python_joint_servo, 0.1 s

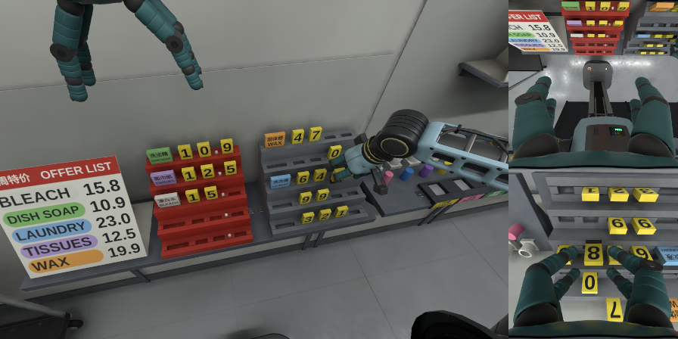R joints 74 83 -83 121 68 -65 -49, 474 -343 985, 40 0 -92, -2 100 -1, 41, tips 18 -29 131, 19 28 131, -19 28 132, -19 -28 131. L joints 153 15 -123 78 -30 97 -42, 418 68 1319, 0 0 -100, 0 -100 0, 112, tips 19 66 131, 19 -66 131, -19 -66 131, -19 66 131. Torso joints 753. Base. Head -11 49. Camera 130 -17 1451, 65 -13 -75, -20 -98 0
right.servo_j([1.294, 1.453, -1.456, 2.111, 1.186, -1.135, -0.852])
right.gripper.move(0.041)
right.move_thumb(0.018, -0.029, 0.131)
right.move_index(0.019, 0.028, 0.131)
right.move_middle(-0.019, 0.028, 0.132)
right.move_ring(-0.019, -0.028, 0.131)
left.servo_j([2.675, 0.254, -2.146, 1.353, -0.529, 1.701, -0.728])
left.gripper.move(0.112)
left.move_thumb(0.019, 0.066, 0.131)
left.move_index(0.019, -0.066, 0.131)
left.move_middle(-0.019, -0.066, 0.131)
left.move_ring(-0.019, 0.066, 0.131)
torso.move(0.753)
base.move(0.000, 0.000, 0.000)
head.move(-0.201, 0.849)

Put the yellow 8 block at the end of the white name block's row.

right.servo_j([1.273, 1.448, -1.470, 2.102, 1.170, -1.107, -0.846])
right.move_index(0.019, 0.029, 0.131)
right.move_middle(-0.019, 0.029, 0.132)
head.move(-0.200, 0.847)
